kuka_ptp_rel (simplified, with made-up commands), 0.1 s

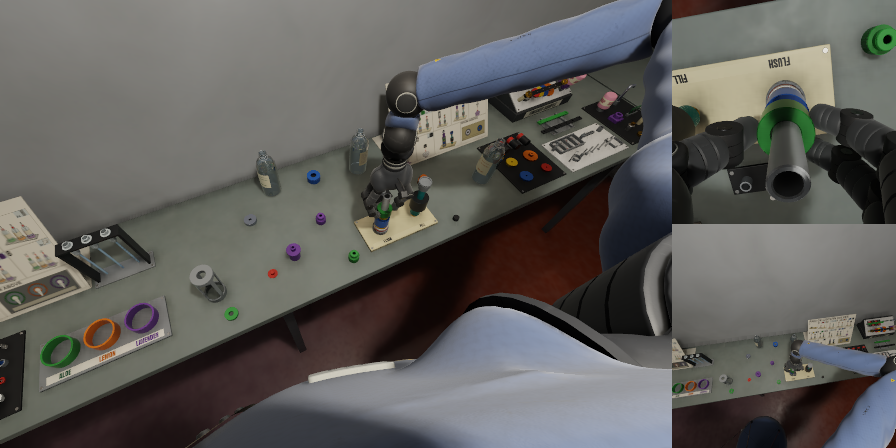R joints 91 57 -119 117 -64 -12 65, 591 -363 128, -2 1 -100, 14 99 0, 36, tips 0 -30 177, 15 29 178, -15 28 179. Torso joints 909. Base. Head -21 57. Camera 123 -34 891, 51 -19 -84, -36 -93 0

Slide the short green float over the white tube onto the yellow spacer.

PTP_REL {A1 -0.10, A2 0.00, A3 -0.01, A4 -0.09, A5 0.08, A6 -0.05, A7 -0.10}
GRIP(20.9)
